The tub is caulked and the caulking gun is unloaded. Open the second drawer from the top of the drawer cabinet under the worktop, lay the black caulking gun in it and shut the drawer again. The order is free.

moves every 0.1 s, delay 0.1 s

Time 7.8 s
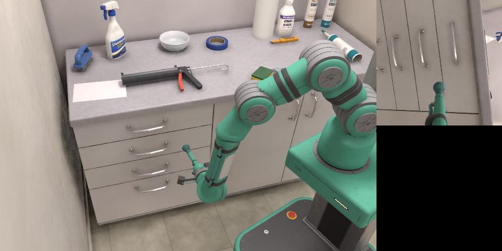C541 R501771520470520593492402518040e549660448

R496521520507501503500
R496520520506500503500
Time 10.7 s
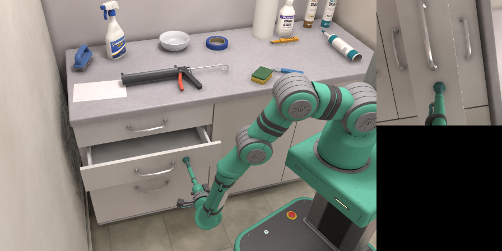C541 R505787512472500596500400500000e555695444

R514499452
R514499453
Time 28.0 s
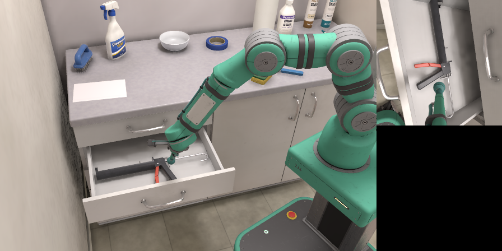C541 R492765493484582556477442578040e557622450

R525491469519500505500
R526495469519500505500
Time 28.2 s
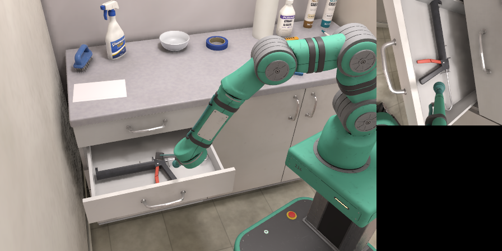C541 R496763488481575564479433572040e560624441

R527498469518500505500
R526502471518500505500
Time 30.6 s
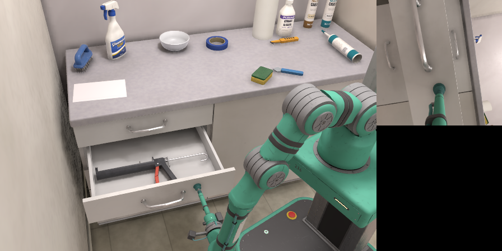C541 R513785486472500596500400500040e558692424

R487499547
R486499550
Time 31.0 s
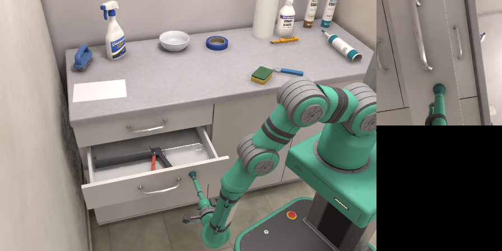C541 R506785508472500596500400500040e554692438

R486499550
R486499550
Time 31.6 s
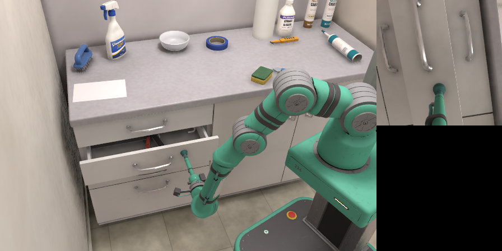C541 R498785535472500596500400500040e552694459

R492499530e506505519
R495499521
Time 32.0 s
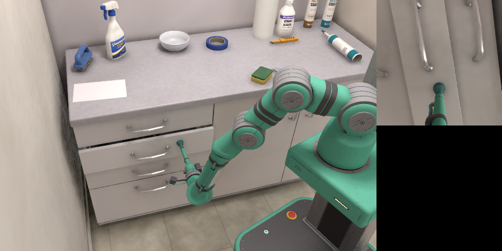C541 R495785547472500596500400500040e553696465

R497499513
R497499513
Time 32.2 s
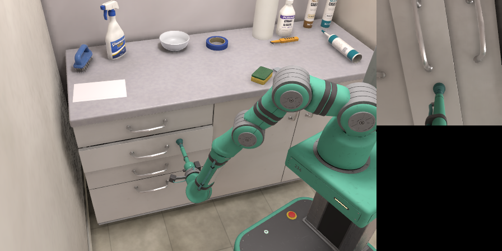C541 R494785550472500596500400500040e554697467

R497499512
hold
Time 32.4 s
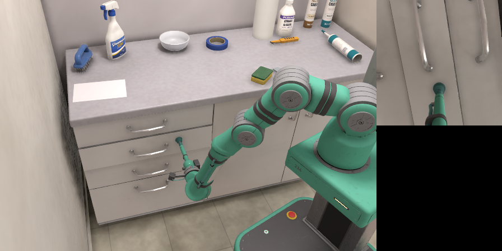C541 R493785552472500596500400500040e554697468

R500499502
hold
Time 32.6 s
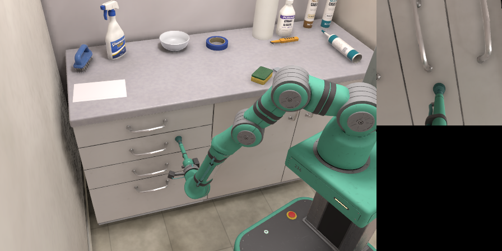C541 R493785553472500596500400500040e554697469

hold
R503499492
R506499481
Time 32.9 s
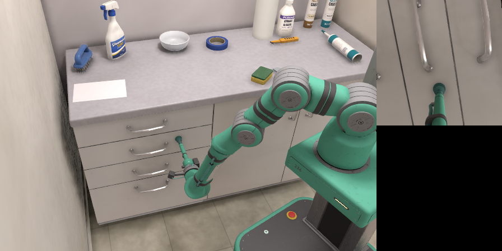C541 R494785551472500596500400500040e554697468

R509498469
R511496460
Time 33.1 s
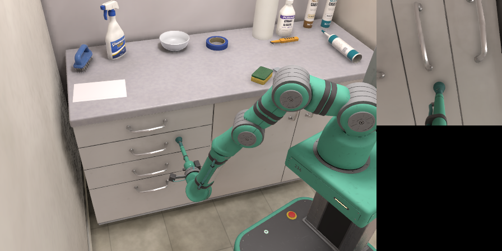C541 R496784543472501596500400500040e553695464

R512492455
R513489455
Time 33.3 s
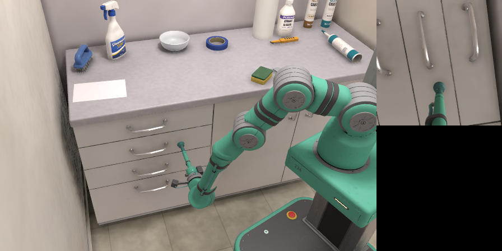C541 R498783535472501596500400500040e553692458

R512488461
R510489469
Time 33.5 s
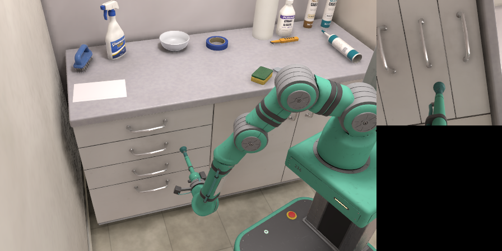C541 R501781527472501596500400501040e552689452

R507492478
R504494485
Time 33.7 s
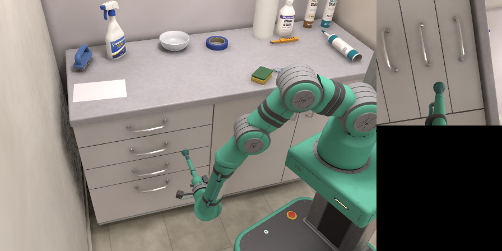C541 R502779521472501596500400500040e553687448

R502497493
hold
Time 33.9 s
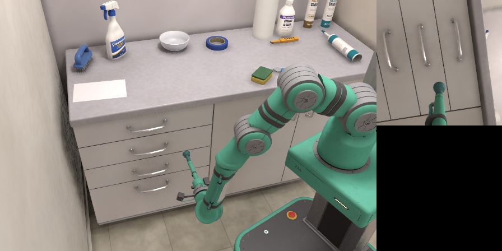C541 R503778519472500596500400500040e553686447

hold
hold
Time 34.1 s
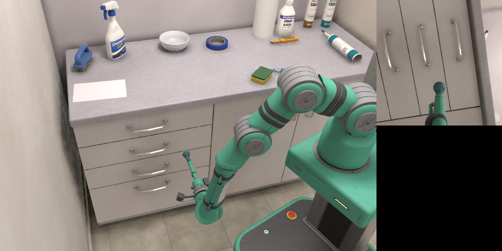C541 R503778519472500596500400500040e552686447

hold
hold
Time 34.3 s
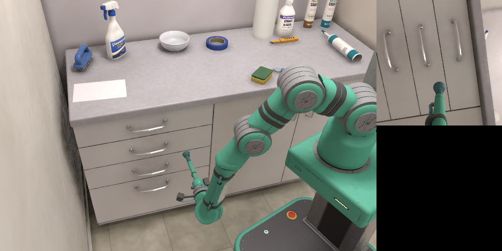C541 R503778519472500596500400500040e552686447

R501499500
hold
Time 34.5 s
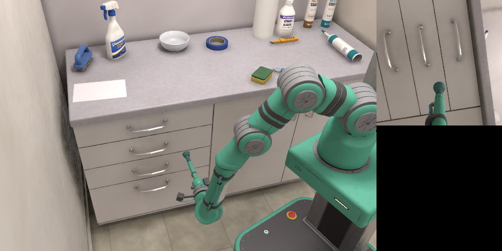C541 R503778519472500596500400500040e552686447

hold
R500499500
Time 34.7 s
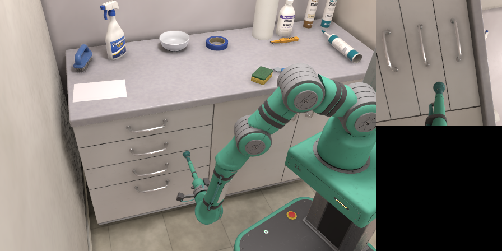C541 R503778519472500596500400500040e552686447

done
